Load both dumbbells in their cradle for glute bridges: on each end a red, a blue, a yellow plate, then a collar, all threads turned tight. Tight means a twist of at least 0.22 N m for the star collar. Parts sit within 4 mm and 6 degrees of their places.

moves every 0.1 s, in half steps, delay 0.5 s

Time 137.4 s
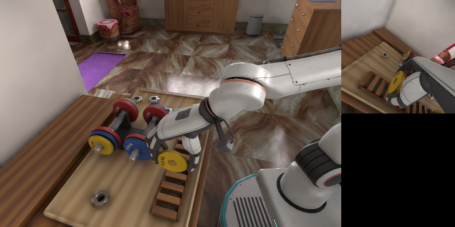C540 R498611338500600500405500530086t531525679i533626679m506639678r482616673l462624656e635553345

R489482606
R488482604
R488480607
R488480604
R489482603
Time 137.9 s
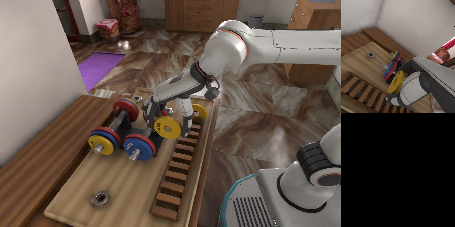C540 R495604365501600499404501529086t531525679i533626679m506639678r482616673l462624656e629552342

R488486604
R488490601
R490510586
R492534565
R496560539
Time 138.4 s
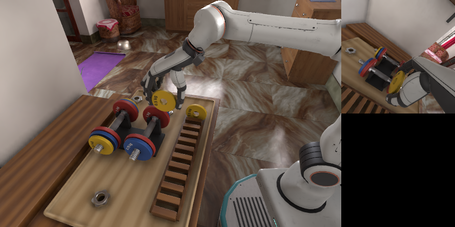C540 R492600394501600499404501530086t531525679i533626679m506639678r482616673l462624656e616552345

R498576518
R500584503
R500582494
R502566493
R502544496
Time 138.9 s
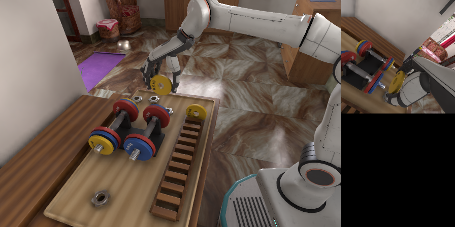C540 R489605415501600499405501530086t531525679i533626679m506639678r482616673l462624656e606553353

R502520496
hold
R501494499501500501500
hold
hold
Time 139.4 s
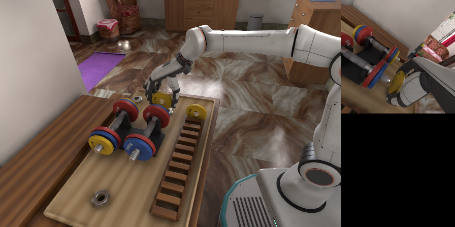C540 R488627416501600499405501530086t531525679i533626679m506639678r482616673l462624656e606553353

hold
hold
hold
R503496497
hold
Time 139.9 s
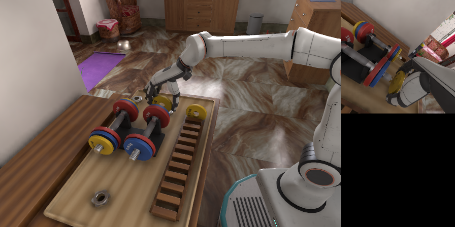C540 R488628416500600500405500530086t531525679i533626679m506639678r482616673l462624656e607553352

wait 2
R502494493500504500500
R503496486500506500500
R499496479
R494496473499502501500
R491496467
R490496463
R489494459
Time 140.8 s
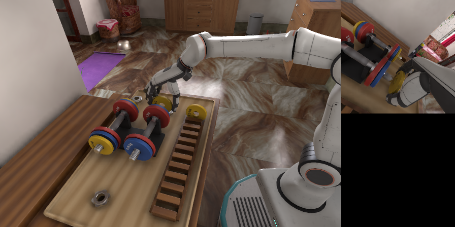C540 R489629414500600500405500532086t531525679i533626679m506639678r482616673l462624656e608553351

R487494460
R494494476
R499496490
hold
hold
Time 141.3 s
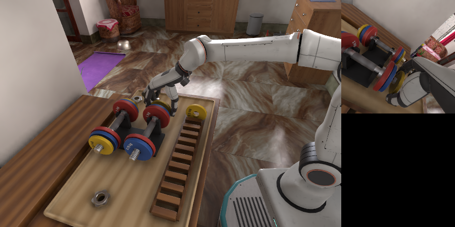C540 R486629405500600500406500533086t531525679i533626679m506639678r482616673l462624656e609552349

R501496499
Rt503489499i500503500m500503500r500513500l500506498
Rt508471498i500504500r501514500l502507498
Rt511469497i500506500m500503500r500514500
R501500499t507472496r500512499l500508497
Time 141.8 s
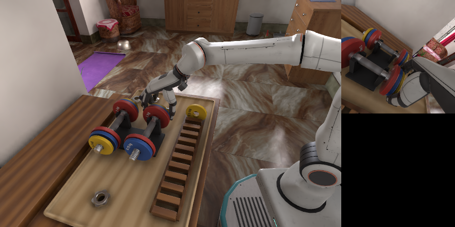C540 R485629402500600500406500533086t529525679i532626679m506639678r482616673l462624656e610552349

R503504500t498490498i501501500r500510499l498512495
Rt493503500i499498499r500508500l497511495
Rt493510501i498499499r500505500l498509496
Rt496509501i498499499r500504500l498507496
Rr500502500l499506497
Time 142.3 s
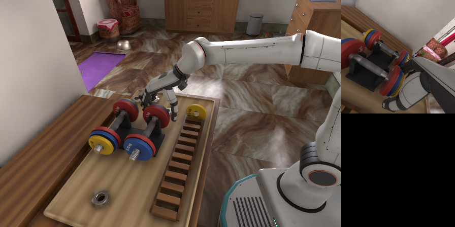C540 R485628402500600500406500533121t539495677i532631680m506642678r483633673l464632653e610552349

Rt499503500i499499500l499505497
hold
hold
hold
R503484506
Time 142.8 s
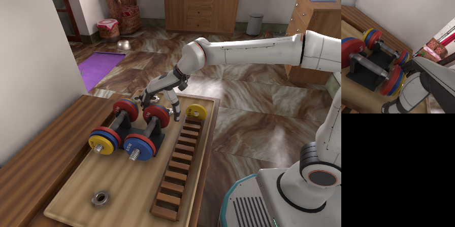C540 R485629402500600500406500533114t531500677i531629678m506642678r483642672l461643648e610552349

R507470513
R513454520i500500499
R523448525
R544458521
R567478514501498499500
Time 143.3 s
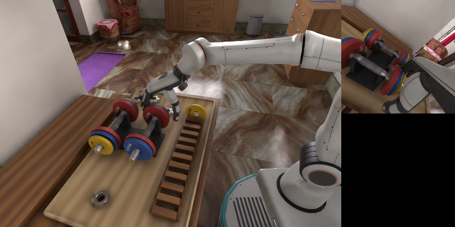C540 R485628402500600499406500533112t531502677i530629679m506642678r482643672l461643648e610552349

R582490509501496499500
R590496506500496500500
R595498508
R590498506500496497500
R572500504
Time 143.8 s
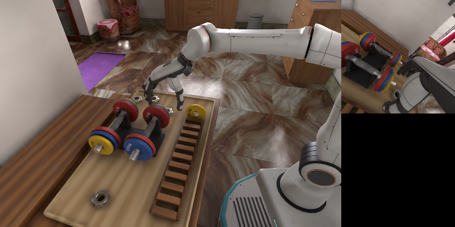C540 R495618408500600500405500532112t531502677i530629678m506642678r482643672l461643648e616552346

R549500503
R525500501
hold
hold
hold
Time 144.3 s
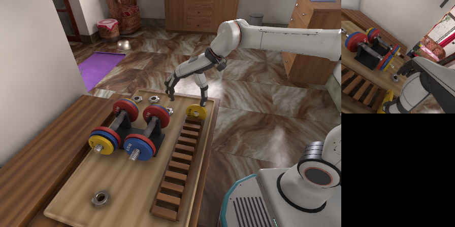C540 R516617409499600501404499529112t531502677i530629678m506642678r482643672l461643648e629552335

hold
hold
R501500501
R500502503
hold
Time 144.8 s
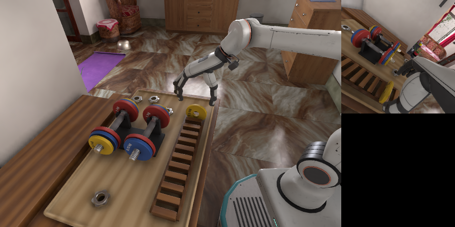C540 R521617410500600500404500529112t531502677i530629678m506642678r482643672l461643648e630553334

R500500500
hold
hold
R501520499
R501542499
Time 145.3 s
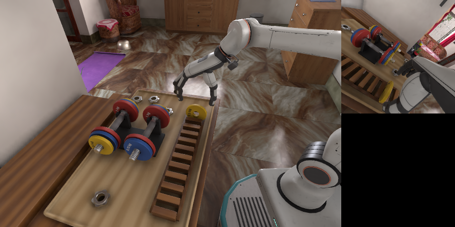C540 R521617410500600500404500529112t531502677i530629678m506642678r482643672l461643648e630553334

R501560499
R501568499
R500566500
R500552500
R501528499
R503508500
hold
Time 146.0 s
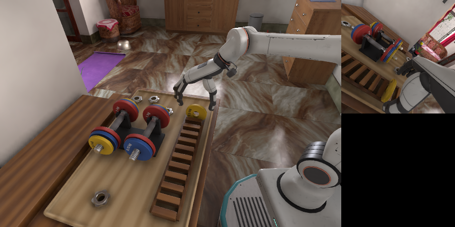C540 R521627410501600500404501529112t531502677i530629678m506642678r482643672l461643648e629553335

R500498500
Rt501511500i500489500
Rt501526501i501487501
Rt501525500i502491501
Rt500525500i501493502
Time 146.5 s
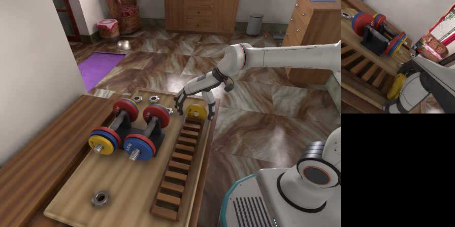C540 R521637410500600500404500529112t531502677i530629678m506642678r482643672l461643648e628552335

Rt499523499i501492502
Rt499525498i501491501
Rt499522498i500488500
Rt501519498i499486500
Rt504516498i499484500
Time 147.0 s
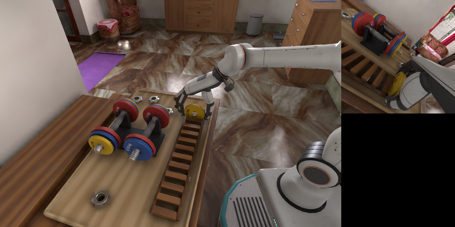C540 R521636410501600500404500529089t532523678i532623679m506642678r482643672l461643648e629552335

Rt507515498
hold
hold
Rt501516498m500504500r500505500l497504498
Rt500516498
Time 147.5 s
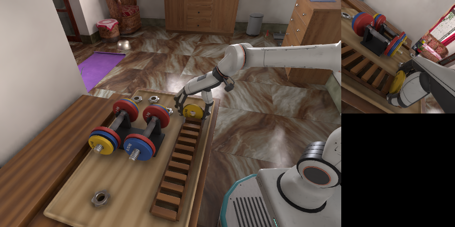C540 R521636410500600500404500529086t531527679i533627679m506642678r482643672l461643648e629552335

Rl498504498
Rt500516498l499504498
Rl499504497
Rl499505497
hold
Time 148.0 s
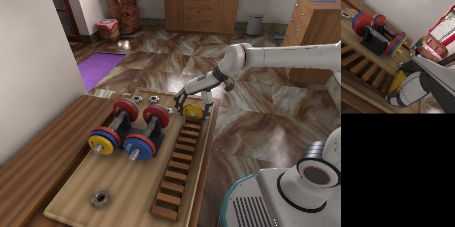C540 R521636410500600500404500529088t534526679i533626679m506645678r482647673l459644648e629552335

hold
hold
R504492499
R509478497
R507456499
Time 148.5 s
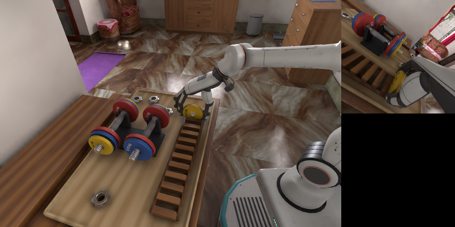C540 R521636410500600500404500529089t534526679i533626679m506646678r482647673l458650644e629552335

R501434499
R495416494500500503500
R488412484
R473422462501500507500
R455442440504500513500
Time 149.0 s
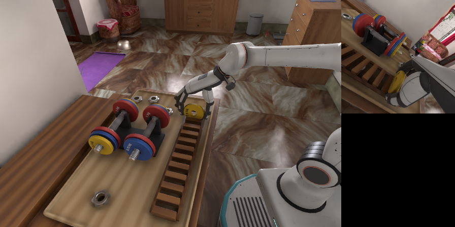C540 R523631409500600500404500529089t534526679i533626679m506646678r482647673l458651643e630553334

R445462426504500516500
R438474418504500519500
R435480416504500519500
R435478416505500520500
R437478417505500520500
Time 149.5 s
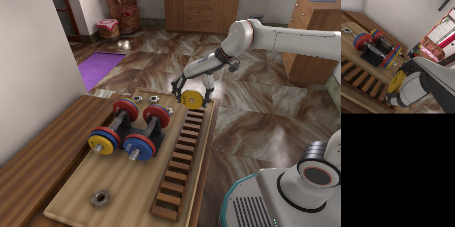C540 R515612400494600503405493529089t533526679i533626679m506646678r482647673l458651643e634554332

R435478413505500520500
R437480417504500519500
R435482416502500520500
R435480418503500521500
R434478414505498520500
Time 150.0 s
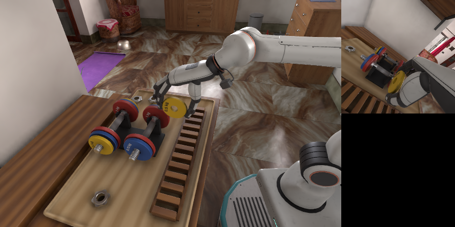C540 R497607380480598508407478529089t533526679i533626679m506646678r482648673l458651643e641555336

R434480414504498519500
R437488417504500519500
R446508430504500519500
R455532443501498516500
R470558465500498511500
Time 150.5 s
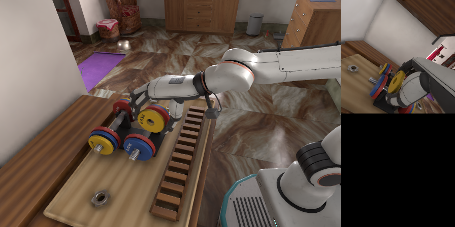C540 R477601355462592513413460528089t533526679i533626679m506646678r482648673l458651643e636553343

R485576484
R497584500500500503500
R503584506
R504570504
R503548503
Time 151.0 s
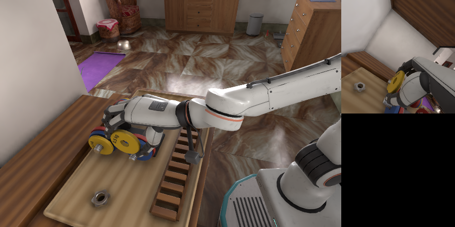C540 R464610339452586516418449526089t534526679i533626679m506646678r482648673l458651643e624552345

R503522503
R503504503
hold
hold
hold
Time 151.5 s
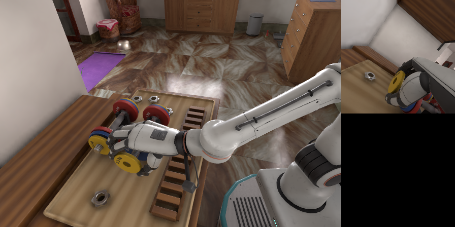C540 R464629339451586516418449526089t533526679i533626679m506646678r482648673l458651643e618552343

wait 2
R501494501
R501494501499500501500
hold
R504496502
hold
R504496504
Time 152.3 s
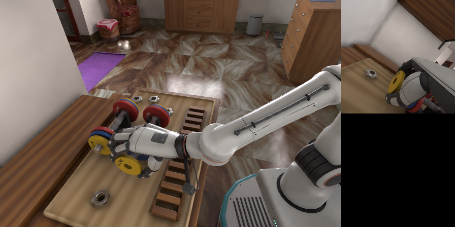C540 R463629340451586516418449526089t533526679i533626679m506646678r482648673l458651643e618552343

R505498509
R508498514
R509496522
R512496527
R513496534
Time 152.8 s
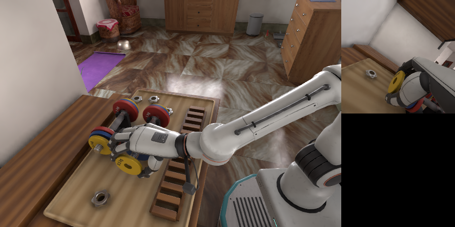C540 R464629340451586516418449526089t533526679i533626679m506646678r482648673l458651643e618552343

R514496542
R514494544
R512496533
R506496516
hold
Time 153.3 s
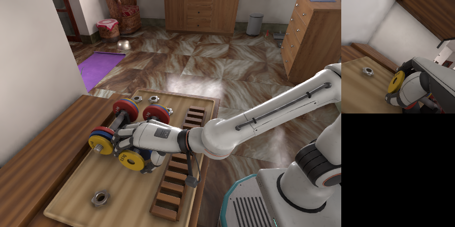C540 R466630347451586516418449526089t534526679i533626679m506646678r482648673l458651643e621552344

hold
Rt491485498i500500501l503496502
Rt488487498i500500501
Rt485488497i500501500l502497502
Rt490494498i499501499l501498501
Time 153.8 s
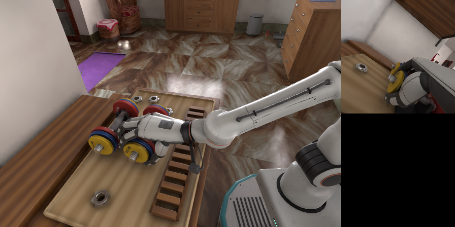C540 R468630352451586515418449526089t536525679i534625679m506646678r482648673l458651643e624552344

Rt499494499i499503498l500498501
R501502501t506493500i498502498l499500500
Rt508497501i498499499l500499501
Rt506500501i498495500
Rt503502501i499493502l501500500
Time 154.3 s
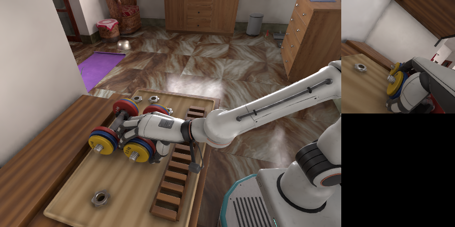C540 R468629353451586516418448526104t522511676i535627680m506646678r482648673l460647646e624552344

R503500500i500494502l500502499
Ri501494502
Ri501492502
Ri501491501
R503498500i500490500
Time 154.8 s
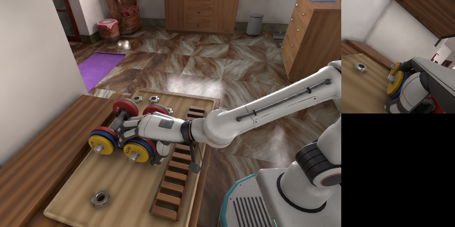C540 R468629353451586516418448526108t530507677i533628679m506646678r482648673l461645647e624552344

R507484499i499495500
R514468498i497499499
R521454502499500496500i495502499
R524448508499500493500i494504498
R522448509497500491500i495502498
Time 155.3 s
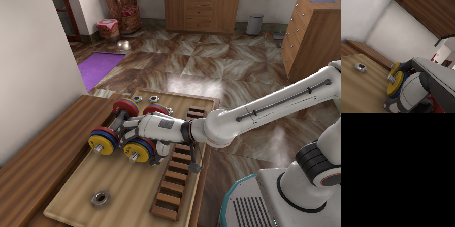C540 R468629353451586516418448526106t530508677i536624680m506646678r482648673l460647646e624552344

R515460513496500490500i499502499
R506468521496500487500i501500500
R501474524496500484500
R501474524495500486500
R500472527495500486500
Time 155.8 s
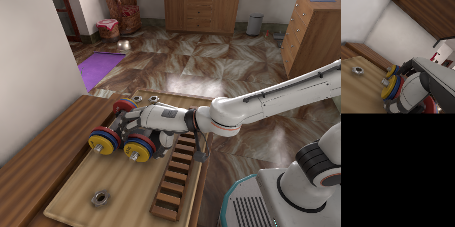C540 R473617354455588514416453527108t530508677i529627678m506646678r482648673l460647646e632552344

R500466535495500480500i499500500
R498458545492498474500
R499452552491498470500
R499448558491498467500
R498450554491498470500
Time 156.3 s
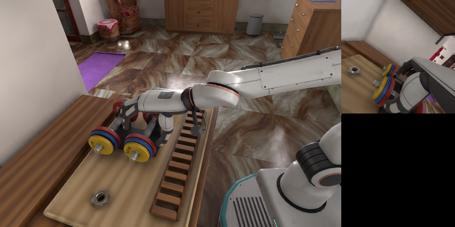C540 R474611360466594511411465529108t530508677i531627678m506646678r482648673l460647646e630552343

R498462542492500477500
R500476527496500484500
R502490511
hold
hold
